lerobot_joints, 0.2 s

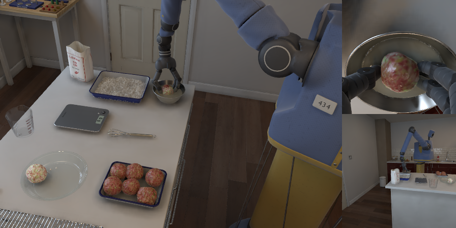R joints 10 124 -120 111 24 29 -66, -85 -785 952, 18 25 -95, -82 57 0, 53, tips 0 -38 177, 15 38 178, -15 38 179. Torso joints 806. Base. Camera 1088 -60 1890, -67 -40 -62, -55 83 6
{"j1.pos": 9.9, "j2.pos": 123.8, "j3.pos": -120.2, "j4.pos": 110.8, "j5.pos": 23.5, "j6.pos": 29.2, "j7.pos": -65.6, "grip.pos": 35, "thumb_x.pos": 0.0, "thumb_y.pos": -37.7, "thumb_z.pos": 176.6, "index_x.pos": 15.2, "index_y.pos": 37.9, "index_z.pos": 178.2, "middle_x.pos": -15.2, "middle_y.pos": 38.4, "middle_z.pos": 178.5, "t1.pos": 805.6, "forward.pos": 0.0, "left.pos": 0.0, "turn_left.pos": 0.0}

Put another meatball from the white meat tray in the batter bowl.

{"j1.pos": 9.9, "j2.pos": 123.8, "j3.pos": -120.1, "j4.pos": 110.7, "j5.pos": 23.5, "j6.pos": 29.2, "j7.pos": -65.5, "grip.pos": 25, "thumb_x.pos": 0.0, "thumb_y.pos": -33.4, "thumb_z.pos": 175.8, "index_x.pos": 15.2, "index_y.pos": 35.7, "index_z.pos": 177.6, "middle_x.pos": -15.2, "middle_y.pos": 34.5, "middle_z.pos": 177.8, "t1.pos": 805.6, "forward.pos": 0.0, "left.pos": 0.0, "turn_left.pos": 0.0}
